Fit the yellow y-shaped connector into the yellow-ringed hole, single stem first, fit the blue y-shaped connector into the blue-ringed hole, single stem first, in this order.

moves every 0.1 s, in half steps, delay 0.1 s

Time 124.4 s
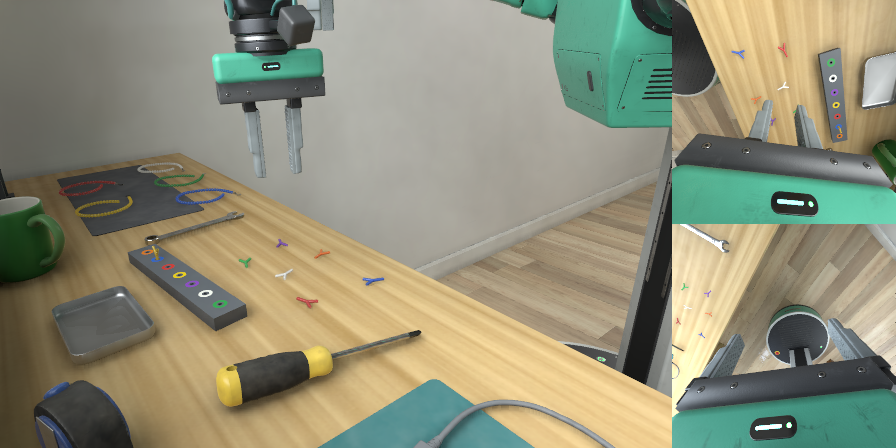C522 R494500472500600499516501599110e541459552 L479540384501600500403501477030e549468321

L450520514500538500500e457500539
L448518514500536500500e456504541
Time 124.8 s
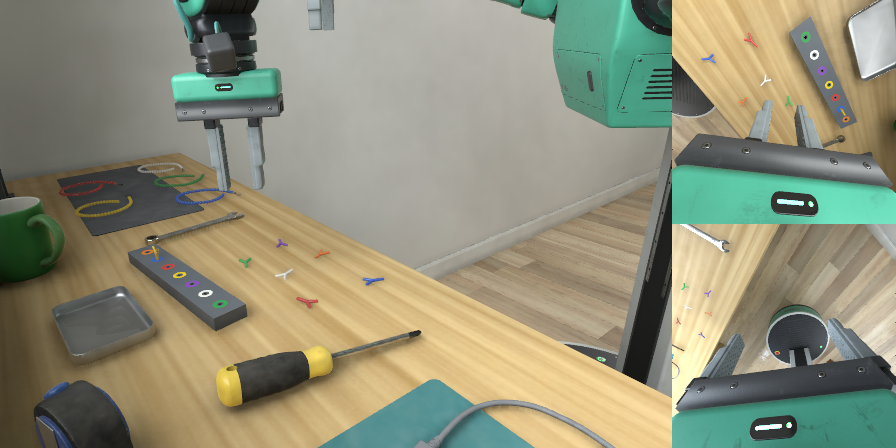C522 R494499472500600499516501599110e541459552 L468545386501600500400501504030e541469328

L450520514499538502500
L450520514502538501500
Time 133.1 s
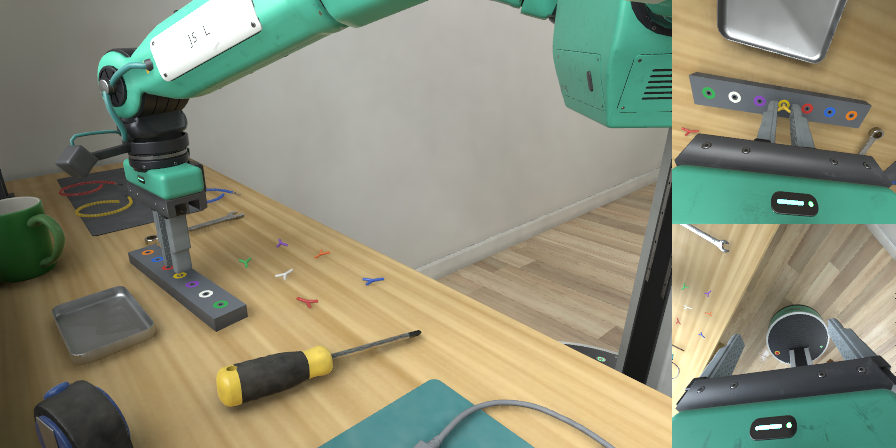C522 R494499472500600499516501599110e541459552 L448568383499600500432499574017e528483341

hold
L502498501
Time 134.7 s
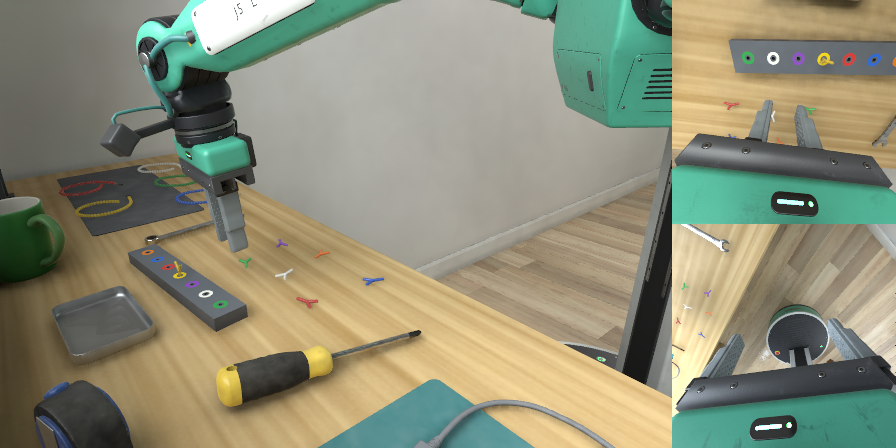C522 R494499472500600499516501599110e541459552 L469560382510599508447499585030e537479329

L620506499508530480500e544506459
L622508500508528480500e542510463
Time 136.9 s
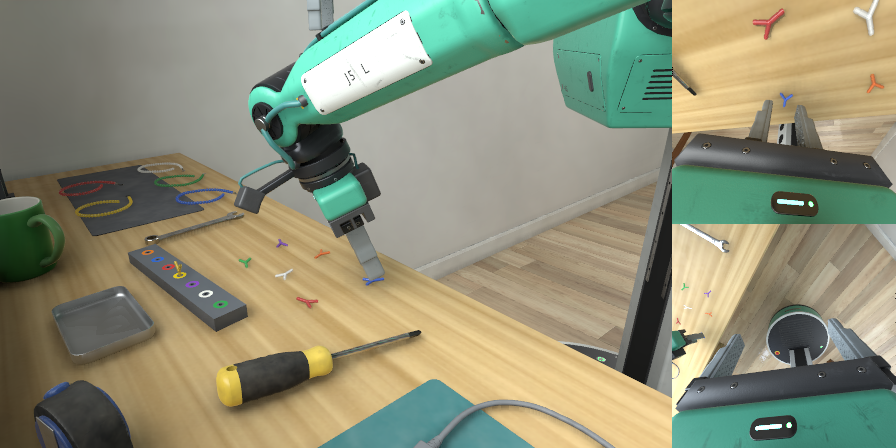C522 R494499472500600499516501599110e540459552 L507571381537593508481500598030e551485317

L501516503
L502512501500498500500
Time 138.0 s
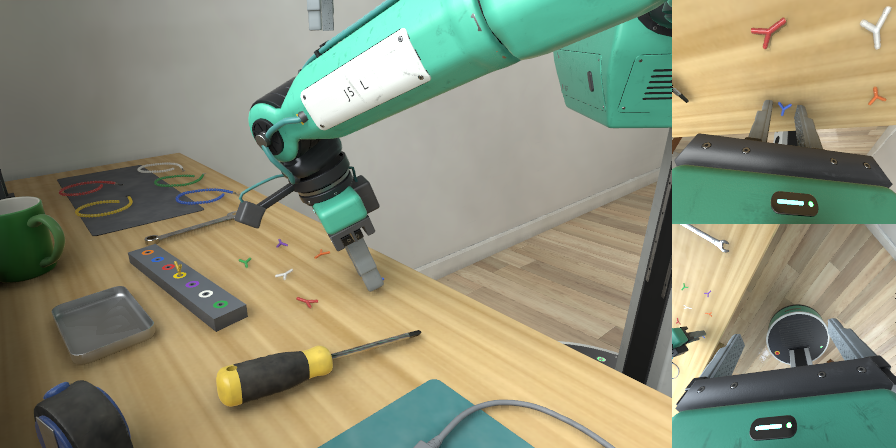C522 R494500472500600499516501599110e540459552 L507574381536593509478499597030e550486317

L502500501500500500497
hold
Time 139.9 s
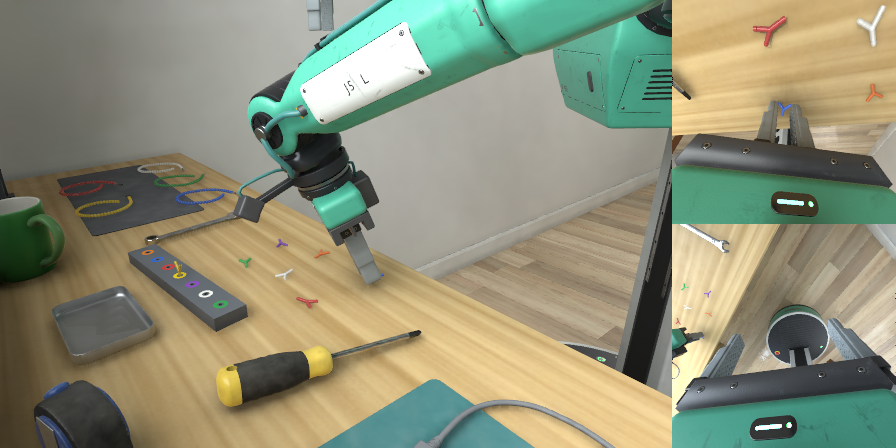C522 R494500472500600499516501599110e540459552 L507572381535593509477500597017e551486317

L453438512492496532500
L428454517491496536500
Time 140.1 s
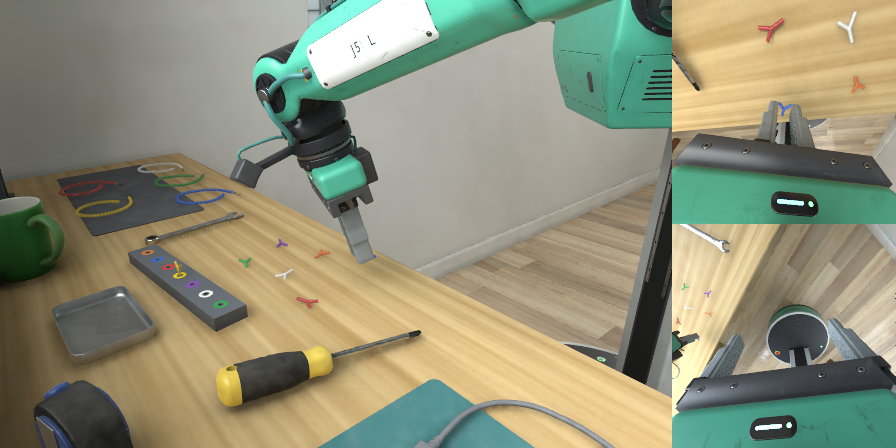C522 R494499472500600499516501599110e541459552 L503564382525597506476500597017e553483316

L411470519491494536500
L409482518491494536500e465484529
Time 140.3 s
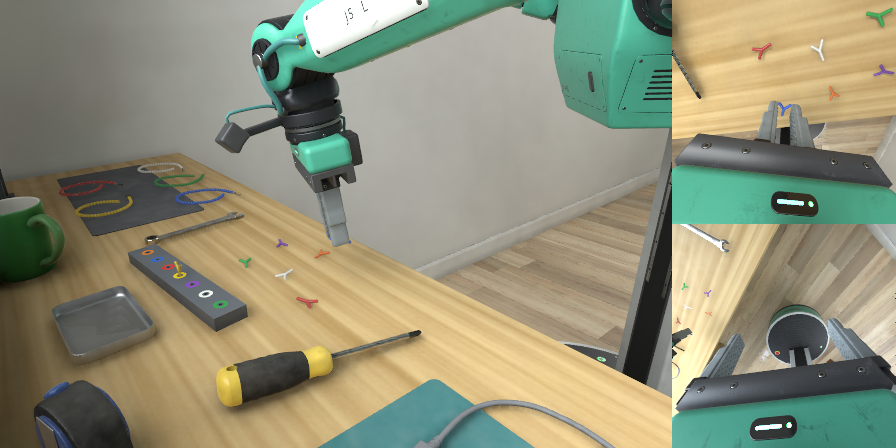C522 R494499472499600499516501599110e541459552 L495560384513599503474500597017e552481316

L412488518490496537500e467482528
L417490518489496539500e466486530
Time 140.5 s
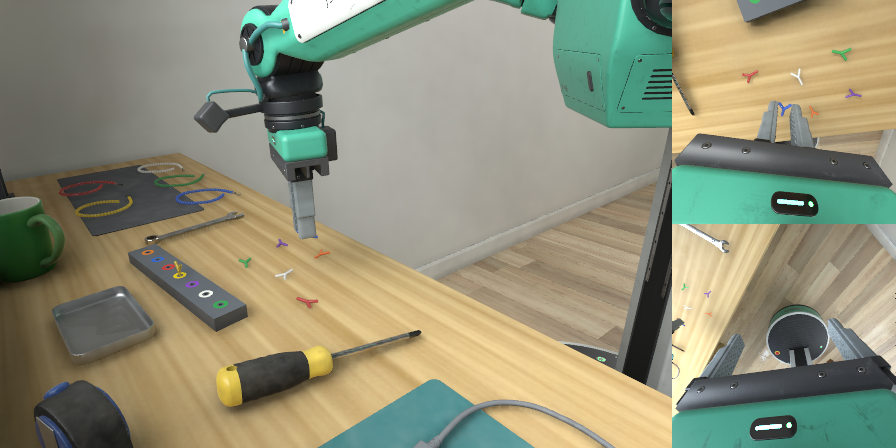C522 R494500472500600499516501599110e540459552 L487559385503600501473500596017e548479319

L421494518489494539500
L424496517490494537500
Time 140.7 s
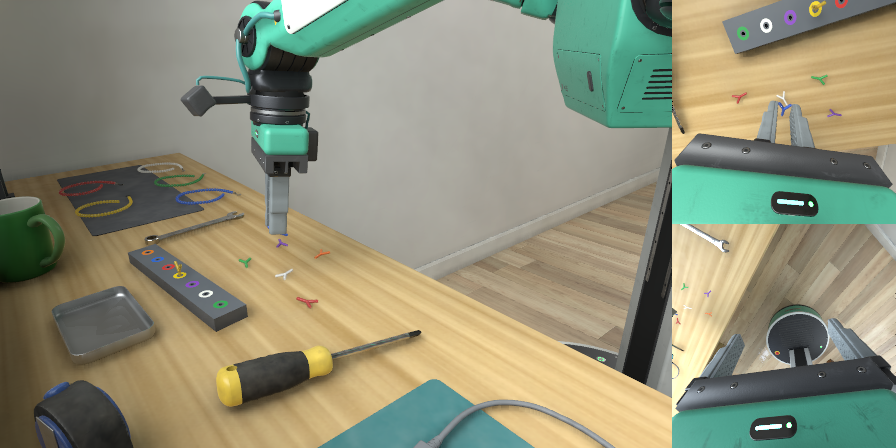C522 R494499472500600499516501599110e540459552 L476558387486599496471500596017e545478322

L424500517488494537500
L427500514488494537500
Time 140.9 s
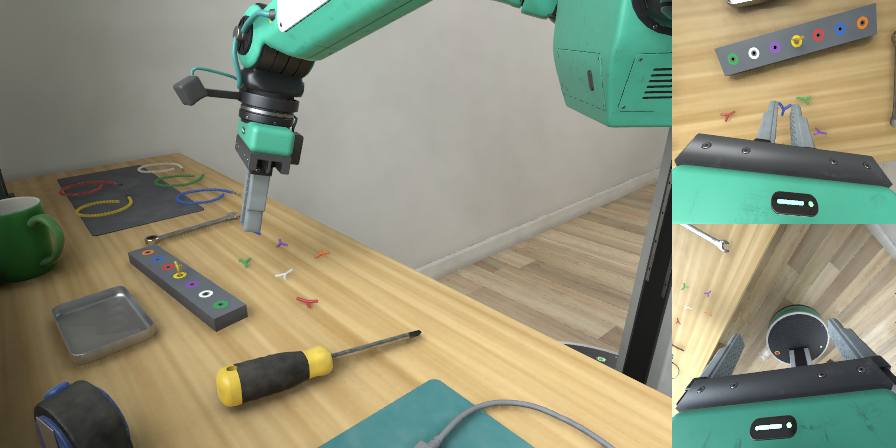C522 R494500472500600499516501599110e540459552 L468558389474596492469499595017e542477325

L432500514487496538500e465500538
L437500513487496538500
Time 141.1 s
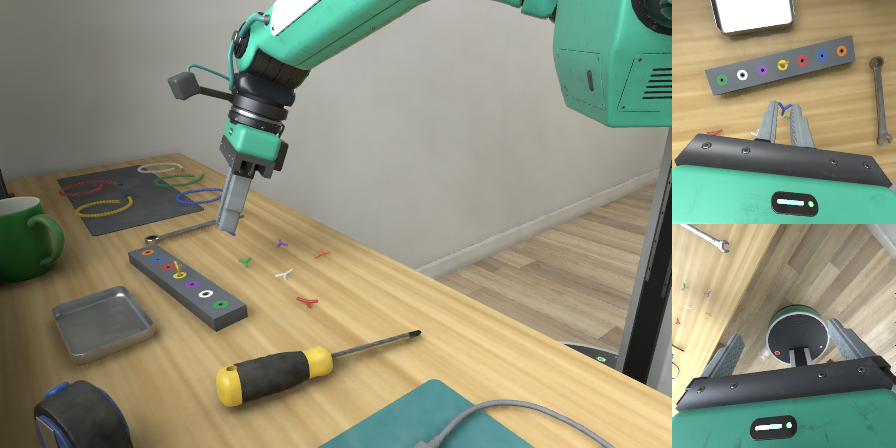C522 R494500472500600499516501599110e540459552 L460558391462591487467499594017e538478328

L441500514485494537500
L444502512486494536500
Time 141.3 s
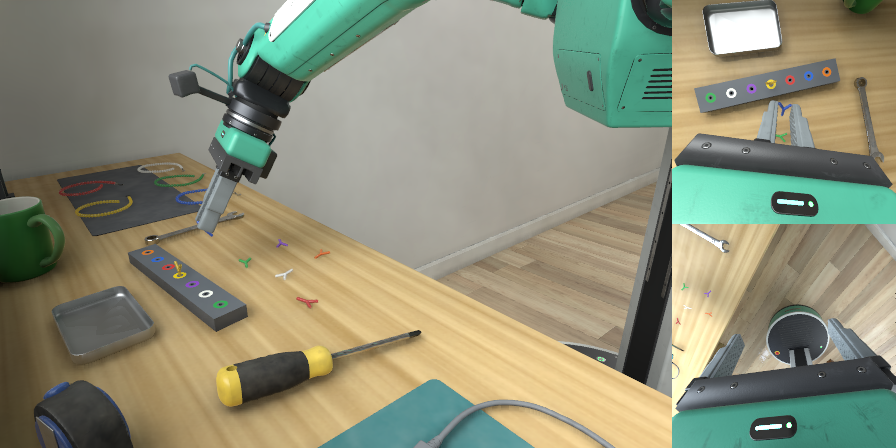C522 R494500472500600499516501599110e540459552 L455558392452586483466499594017e535477332

L449504512486494536500
L452506509485494537500
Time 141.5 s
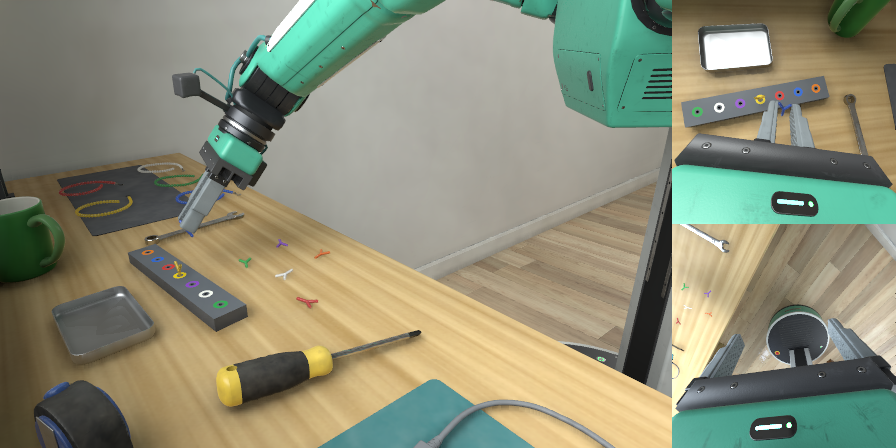C522 R494499472500600499516501599110e540459552 L448559393442579478464500593017e532479336

L460508508485496537500
L467512508484496535500
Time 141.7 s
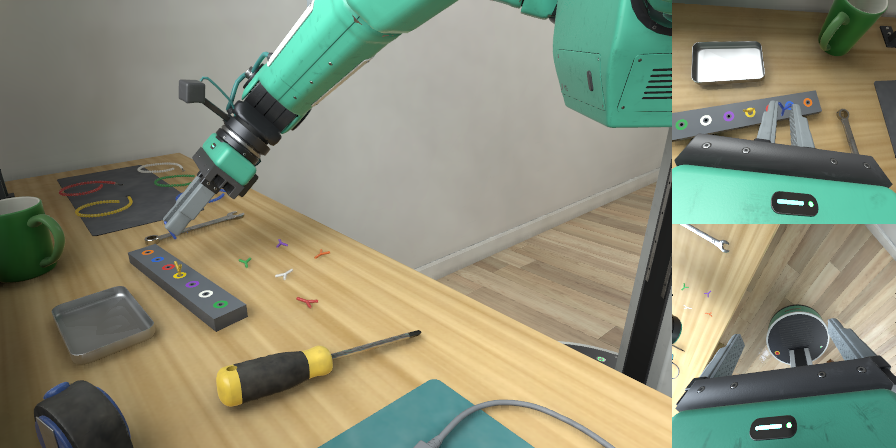C522 R494499472500600499516501599110e540459552 L443559394433569473461499592017e529481340

L477514506484496535500
L487516504484496535500
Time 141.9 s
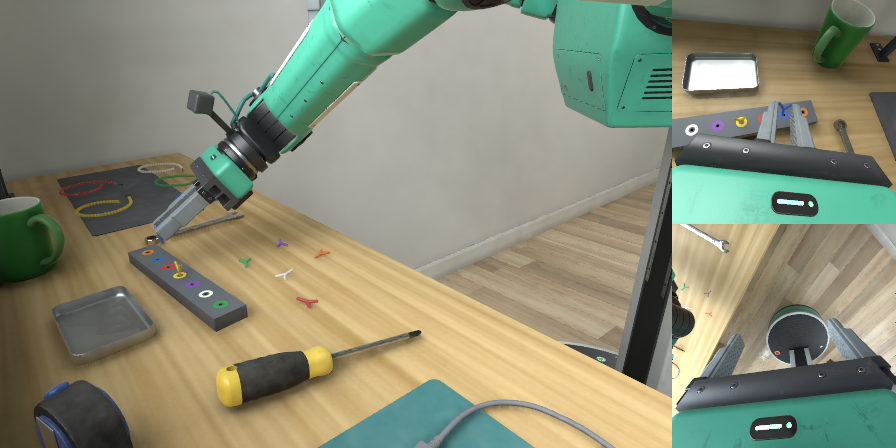C522 R494499472500600499516501599110e540459552 L438561395424556467460499592017e526484343

L496512503488496528500e479530532
L501506503492496520500e484514527
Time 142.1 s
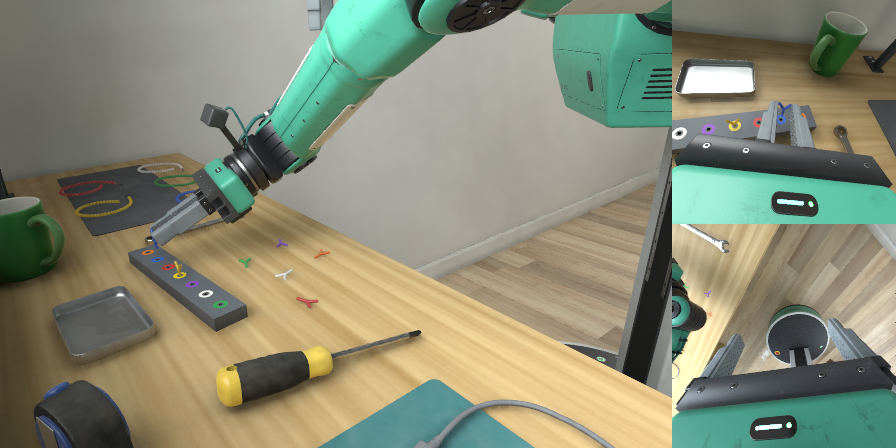C522 R494500472500600499516501599110e540459552 L437564395419545463459499591017e524488347

L502500501494498511500
hold
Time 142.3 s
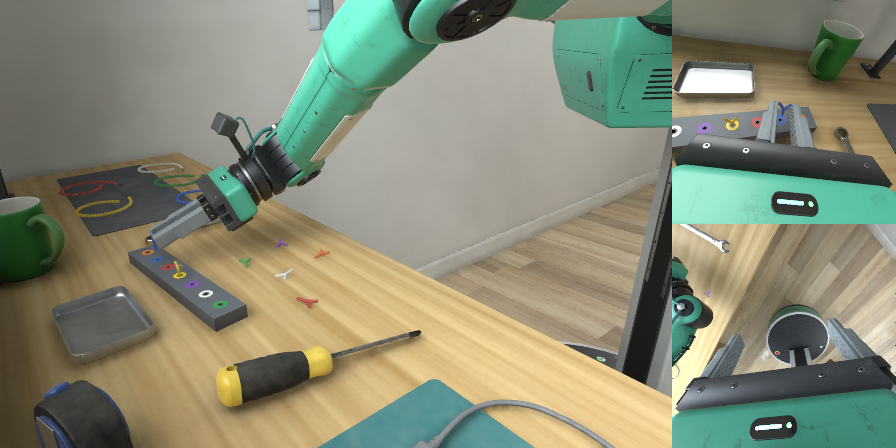C522 R494500472500600499516501599110e540459552 L437564395417540462458499591017e522489349

L502498501499500502500
hold
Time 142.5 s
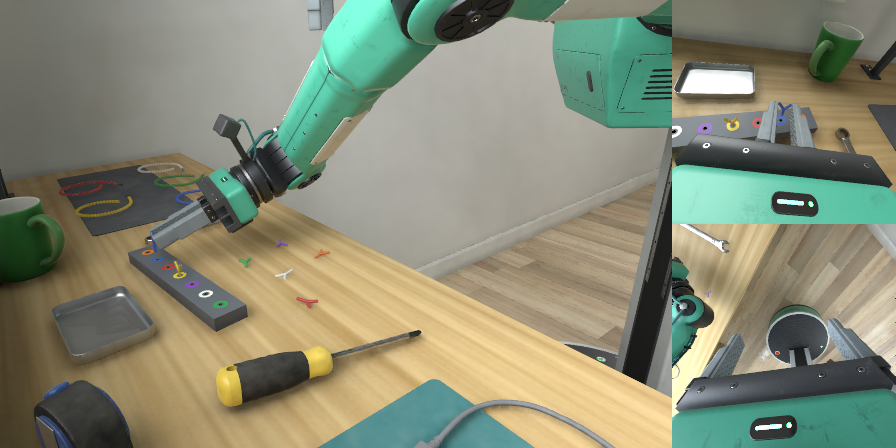C522 R494499472500600499516501599110e540459552 L437564395416538461457499590017e522489350

hold
hold
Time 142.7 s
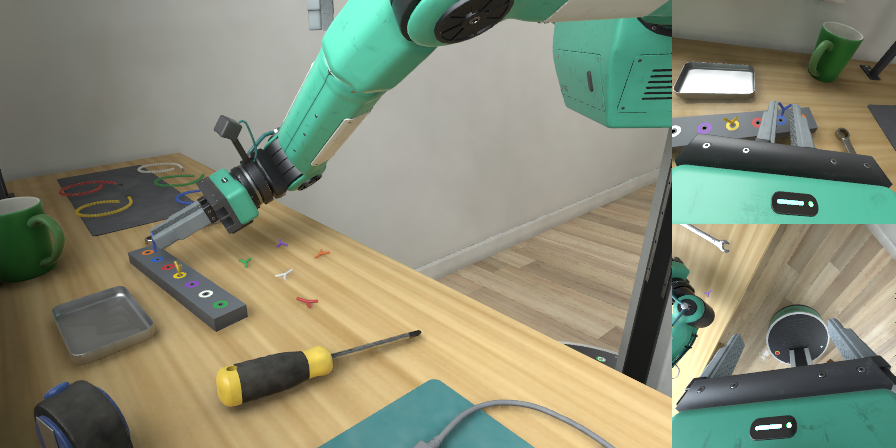C522 R494499472500600499516501599110e541459552 L437564395416537461457499591017e522490350

L504502502
L504506502
L502506501
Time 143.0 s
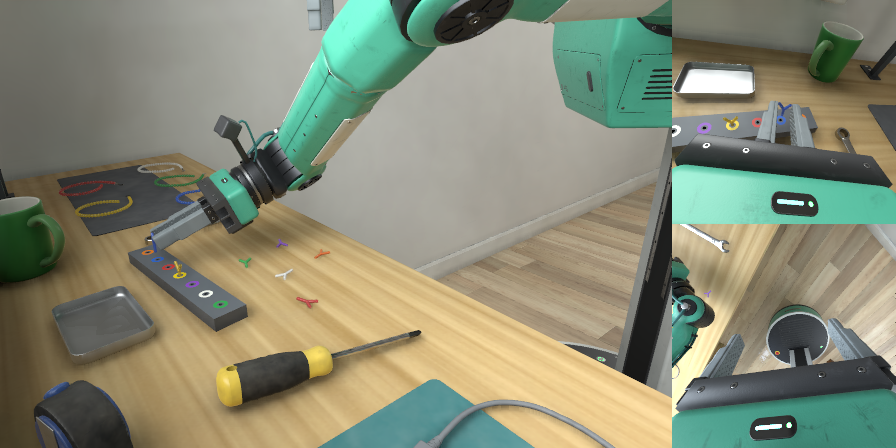C522 R494499472500600499516501599110e540459552 L437564395416537461457499591017e522490350

L502504501
L502502501
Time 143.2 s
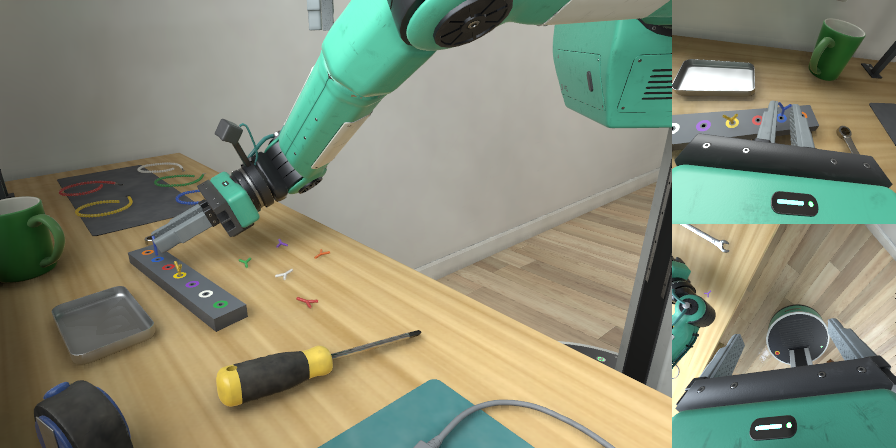C522 R494499472500600499516501599110e540459552 L437565395416537461457499590017e522491350

L504502502
L504502502
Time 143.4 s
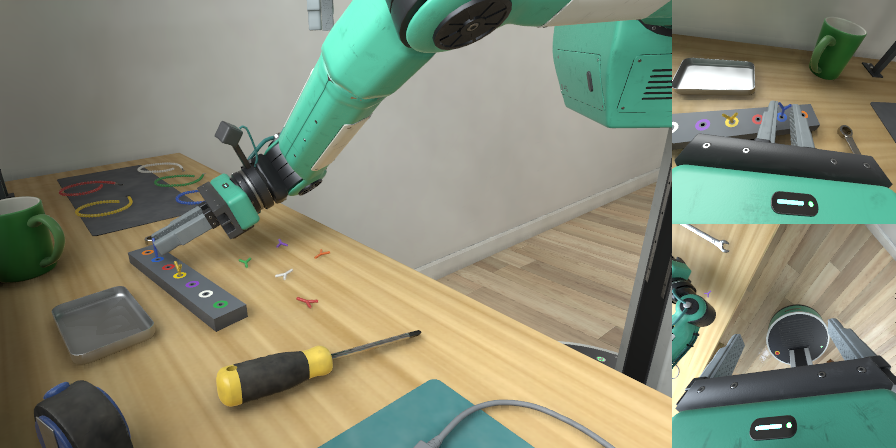C522 R494500472500600499516501599110e540459552 L437566395416537461457499590017e522491350

L502502501
L502502501
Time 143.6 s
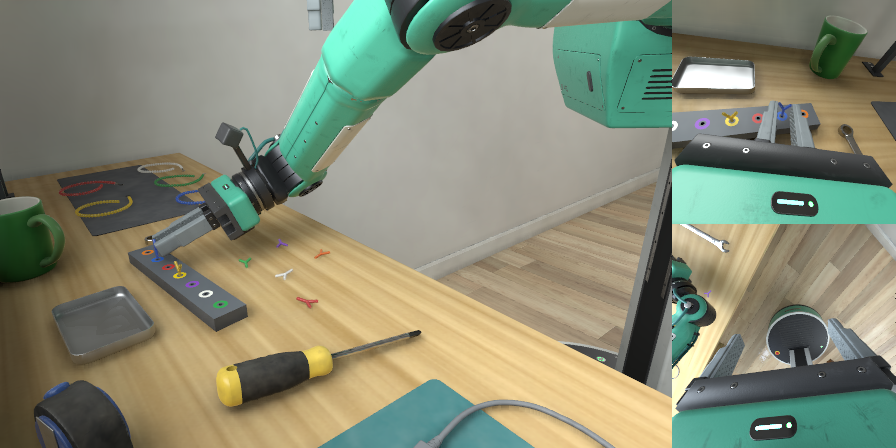C522 R494500472500600499516501599110e540459552 L437567395416537461457499590017e522491350

L502502501
hold
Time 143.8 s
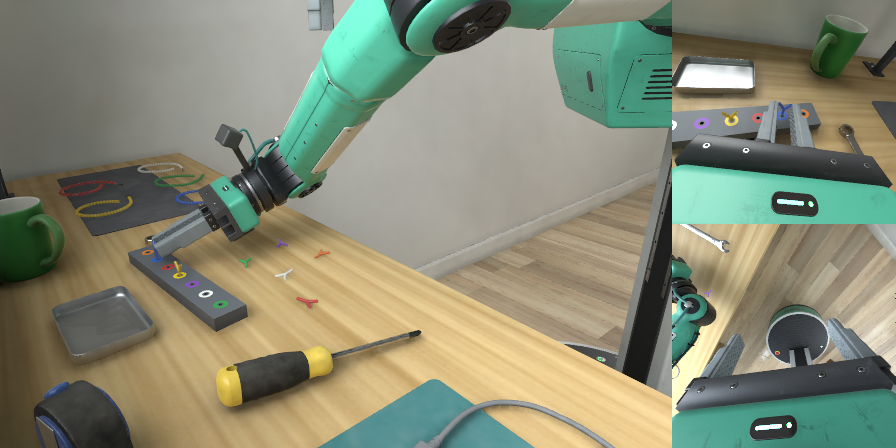C522 R494500472500600499516501599110e540459552 L437567395416537461457499590017e522492351

hold
hold
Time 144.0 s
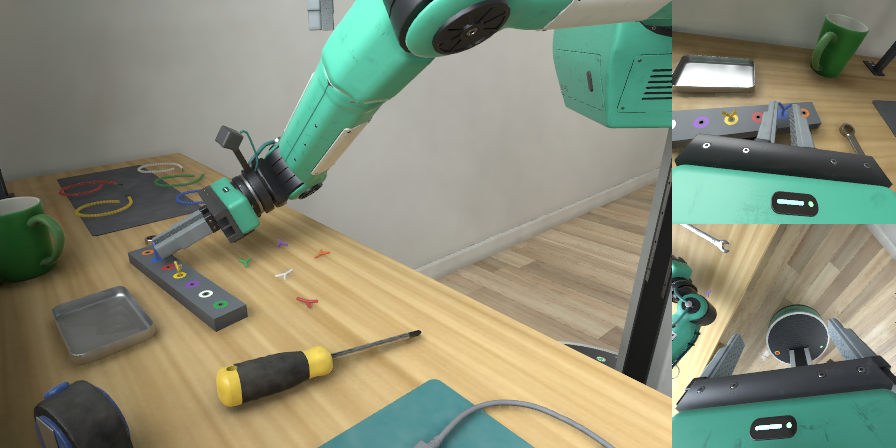C522 R494500472500600499516501599110e540459552 L437568395416537461457499591017e522492351

L503500504e499512502
L503502504e503520499
L502504501e502522496
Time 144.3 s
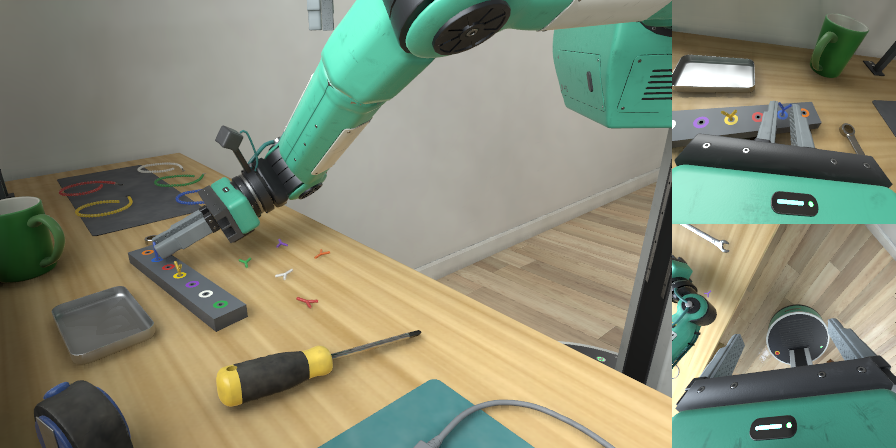C522 R494500472500600499516501599110e541459552 L437568395416537461457499590017e522492350

Le503518499
L504502502
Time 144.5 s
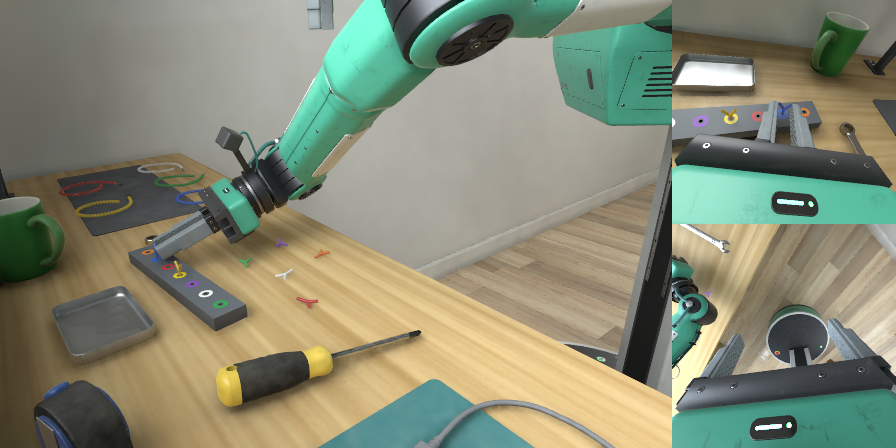C522 R494499472499600499516501599110e540459552 L437568395416537461457499590017e522494350

hold
hold
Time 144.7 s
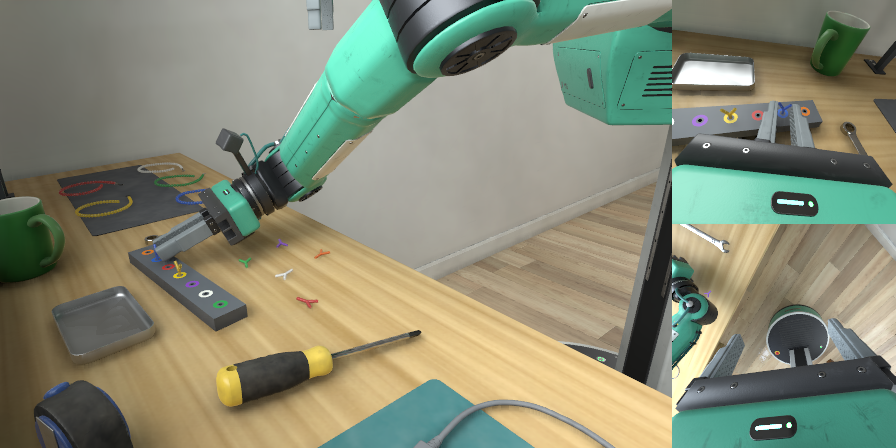C522 R494499472499600499516501599110e540458553 L437568395416537461457499590017e523495349

hold
hold
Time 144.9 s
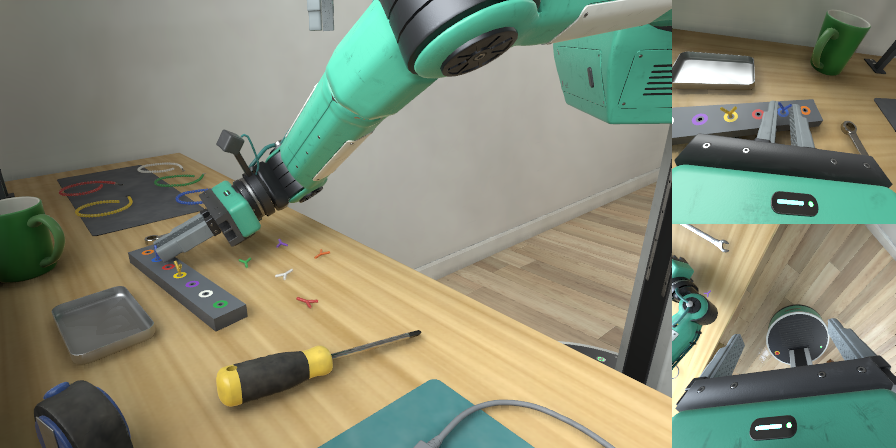C522 R494500472500600499516501599110e540458553 L437569395416537461457499591017e523496349

hold
L502496501500500500510
L502498501500500500507
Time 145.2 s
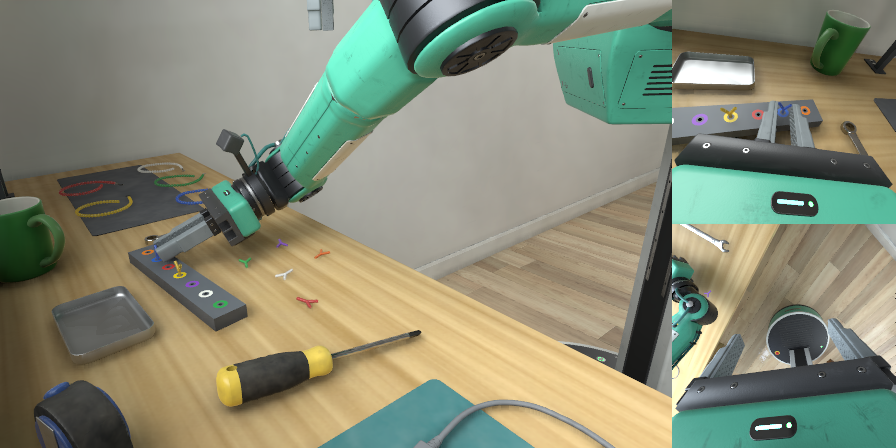C522 R494500472500600499516501599110e540458553 L437569395416537461457499590017e523496349

hold
hold
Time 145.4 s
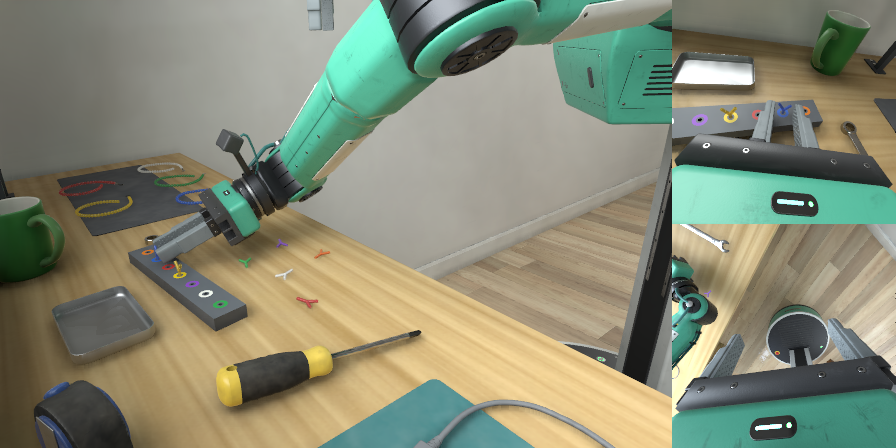C522 R494500472500600499516501599110e540458553 L437569395416538461457499590024e523496349

L505488503
L511472506
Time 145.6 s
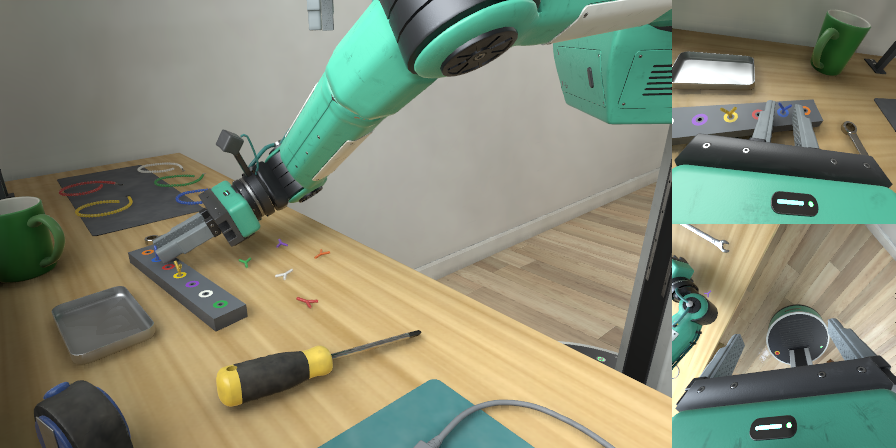C522 R494500472500600499516501599110e540458553 L437569395416538461457499590024e523496349

L518452509500500500509
L528440512
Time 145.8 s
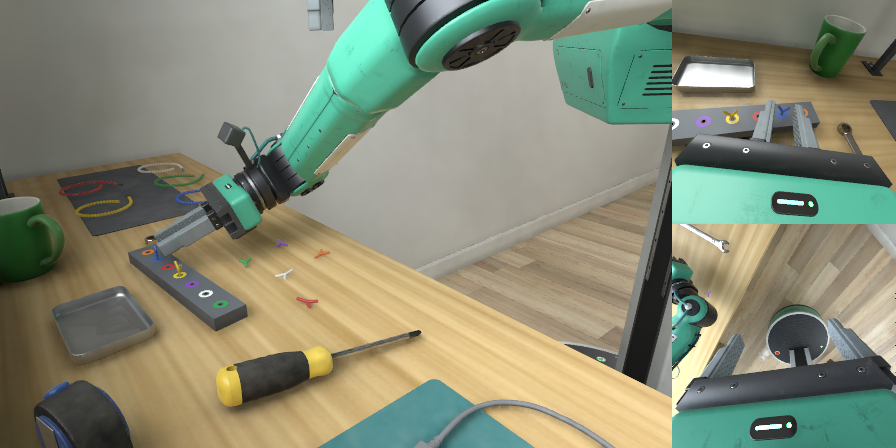C522 R494500472500600499516501599110e540458553 L438567396416538461457499591024e523495348

L531436514500500500511
L530436516
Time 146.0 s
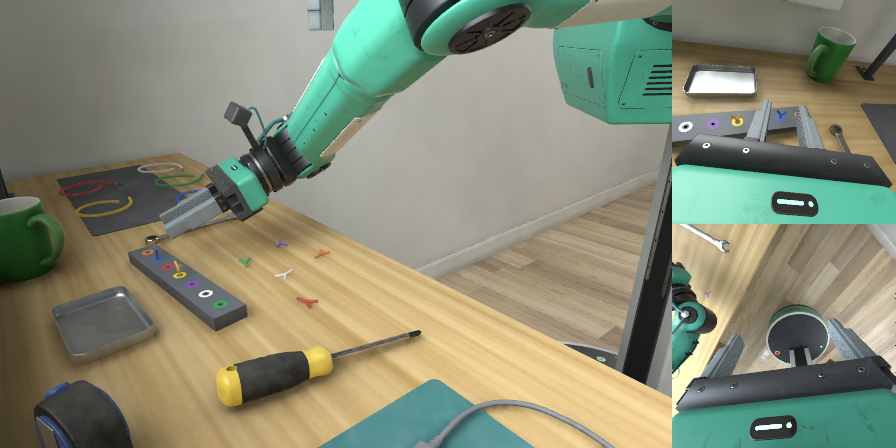C522 R494499472500600499516501599110e540458553 L441559397416538461458499591041e524492346

Re497504496 L527442514499498502504e502472496
L521454511
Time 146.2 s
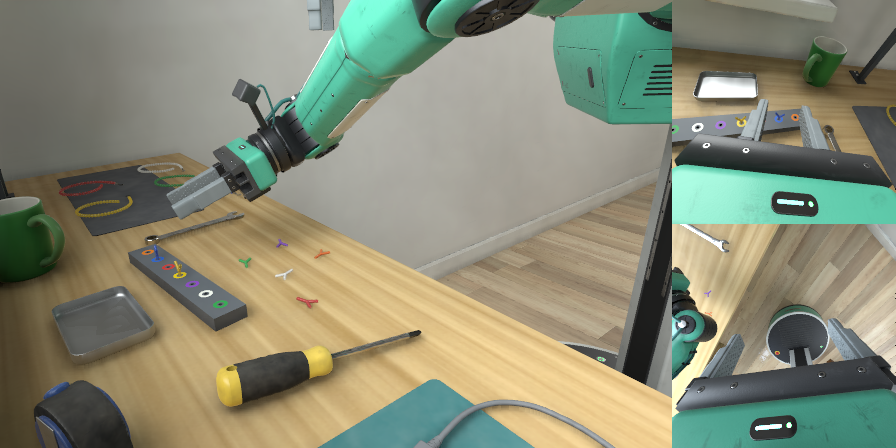C522 R494499472500600499516501599110e540458553 L444552399416538461458499591045e525489345

L516472508
L507486504
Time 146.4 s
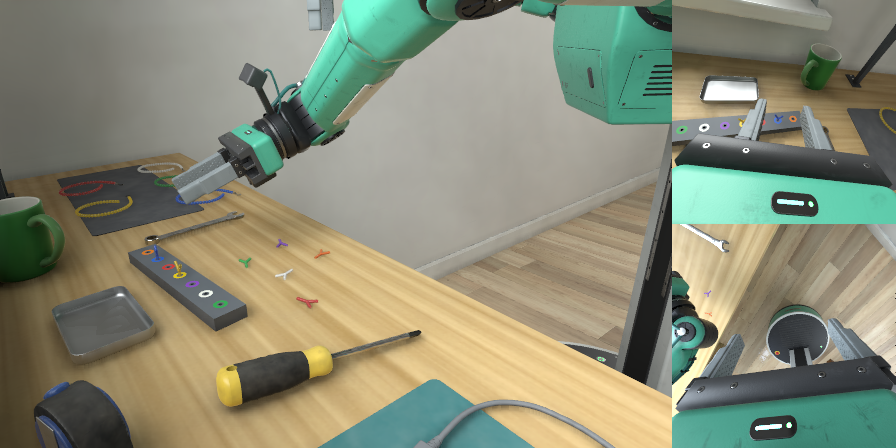C522 R494500472500600499516501599110e540459553 L446548400416537461457499590045e525486344

L504496502
hold
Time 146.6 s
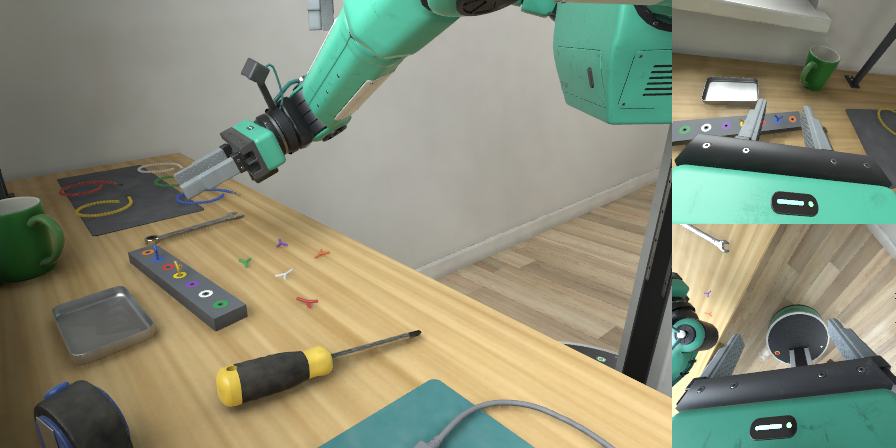C522 R494499472500600499516501599110e540459553 L446547400416537460457499590045e525485344

hold
hold
